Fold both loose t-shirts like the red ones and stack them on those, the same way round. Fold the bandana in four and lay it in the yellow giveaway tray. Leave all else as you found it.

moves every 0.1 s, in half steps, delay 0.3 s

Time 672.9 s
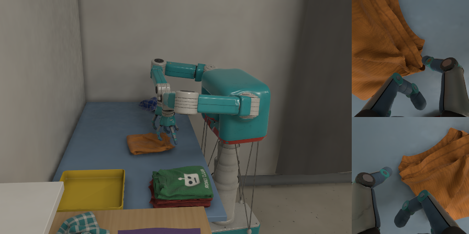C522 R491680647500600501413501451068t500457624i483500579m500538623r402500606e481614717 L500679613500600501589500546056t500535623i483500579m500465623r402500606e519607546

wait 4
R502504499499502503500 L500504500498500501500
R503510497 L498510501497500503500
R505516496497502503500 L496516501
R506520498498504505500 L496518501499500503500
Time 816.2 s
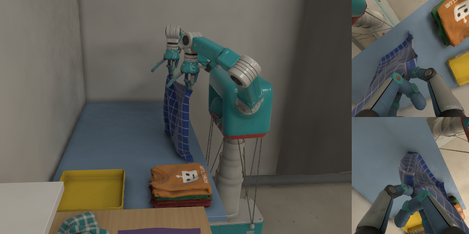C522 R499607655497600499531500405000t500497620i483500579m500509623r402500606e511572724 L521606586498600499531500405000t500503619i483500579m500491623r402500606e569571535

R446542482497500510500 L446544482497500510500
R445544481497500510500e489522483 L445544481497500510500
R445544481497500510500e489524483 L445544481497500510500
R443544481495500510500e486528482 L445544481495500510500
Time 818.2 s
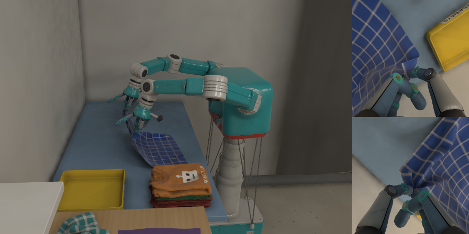C522 R442653636467594489531500405000t500497620i483500579m500509623r402500606e503604700 L464652568468594490531500405000t500503619i483500579m500491623r402500606e544589539

L499500498
hold
hold
hold
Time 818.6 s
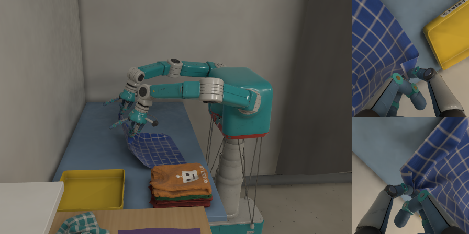C522 R437657635464593488531500405000t500497620i483500579m500509623r402500606e504608695 L459656566465593488531500405000t500503619i483500579m500491623r402500606e541592541

hold
hold
hold
hold
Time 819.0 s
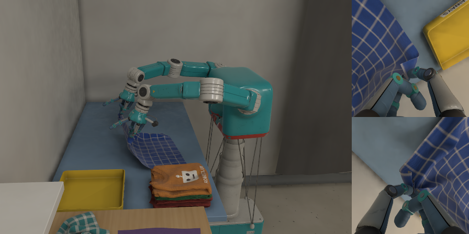C522 R437657635464593488531500405000t500497620i483500579m500509623r402500606e504608695 L459656566465593488531500405000t500503619i483500579m500491623r402500606e541592540

R502496499
R507488502 L507490502
R519478505501500497500 L517478506501500497500e509482501
R530466510502500495500 L528466511502500495500
R539458513503500492500e497464525 L537458511503500492500
R544452513503500490500e499456526 L542452514503500490500
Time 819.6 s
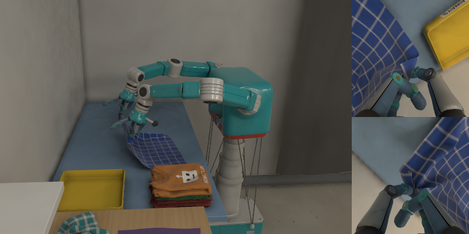C522 R438656635465593488531500405000t500497620i483500579m500509623r402500606e503607697 L460655566465593489531500405000t500503619i483500579m500491623r402500606e543590540

R547448516505500490500 L547446516503500490500
R552444518504500488500 L552442518503500490500
R559440518502500489500 L557440519505500490500
R561438519505500490500 L557438519504500488500
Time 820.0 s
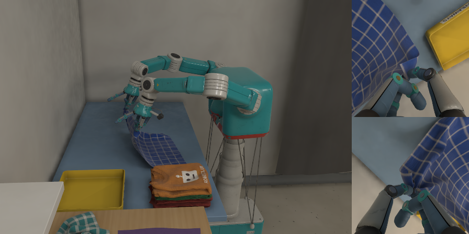C522 R446647637470595491531500405000t500497620i483500579m500509623r402500606e503598703 L468646569471595491531500405000t500503619i483500579m500491623r402500606e547585539

R561436519505500490500 L557436521504500488500
R559438520504500488500 L560436522505500490500
R559440520502500489500 L561438519505498490500e530472499
R559440518503500490500 L559440518503500490500
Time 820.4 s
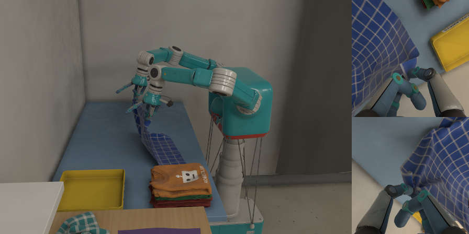C522 R457636641477597493531500405000t500497620i483500579m500509623r402500606e504592708 L479636572477597493531500405000t500503619i483500579m500491623r402500606e552581538

R557444519503500492500 L554442518503500490500
R551448516503500492500e515466516 L551448516503500490500
R544456515503500492500 L545454517502500493500
R539460513502500493500 L540460514502500495500
